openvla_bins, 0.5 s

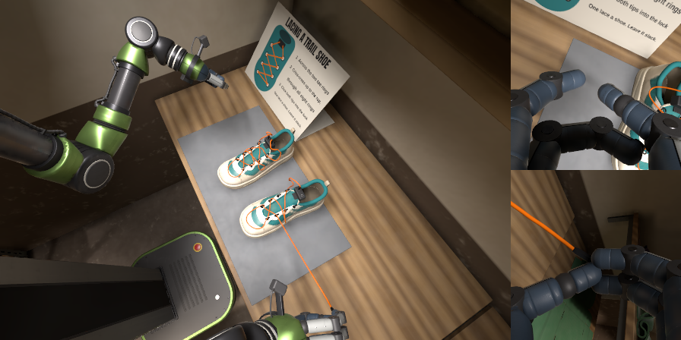R 153 275 434, 95 0 32, 30 -35 -89, 0, tips 0 -4 129, 12 6 132, -12 3 131. L -103 -266 733, 56 9 82, 66 55 -51, 0, tips 0 11 146, 12 -18 146, -12 22 98. Base. Camera 800, 0 -41 -91

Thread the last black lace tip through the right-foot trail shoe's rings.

129 130 125 126 129 129 1 128 128 128 128 128 128 128 128 128 128 128 128 128 128 128 0 128 128 128 128 128 128 128 128 128 128 128 128
